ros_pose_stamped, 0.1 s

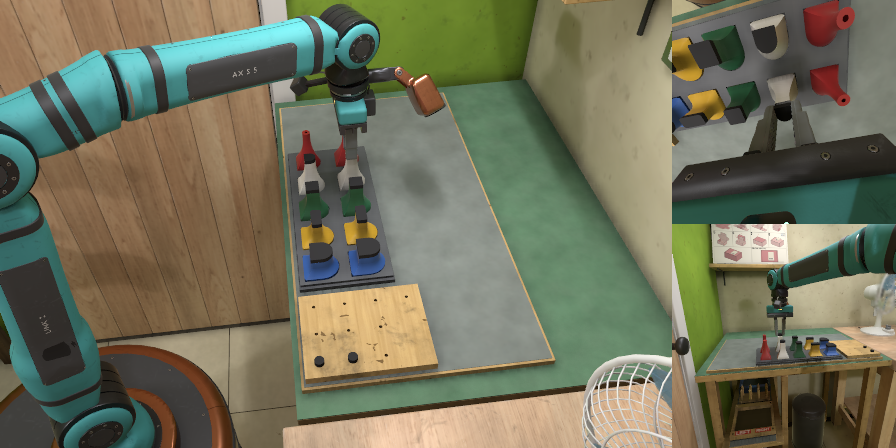R 594 281 107, 0 0 -100, -4 100 0, 20. Base. Camera 520 -623 823, 3 70 -71, 100 -8 -4
pose: {position: {x: 0.5937, y: 0.2806, z: 0.1071}, orientation: {x: -0.019, y: 1.000, z: 0.002, w: 0.001}}
gripper: {position: 0.0197}
base: {forward: 0.0000, left: 0.0000, turn_left: 0.000}

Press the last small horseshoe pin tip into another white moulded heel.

pose: {position: {x: 0.5934, y: 0.2803, z: 0.0969}, orientation: {x: -0.019, y: 1.000, z: 0.002, w: 0.001}}
gripper: {position: 0.0000}
base: {forward: 0.0001, left: 0.0000, turn_left: 0.000}
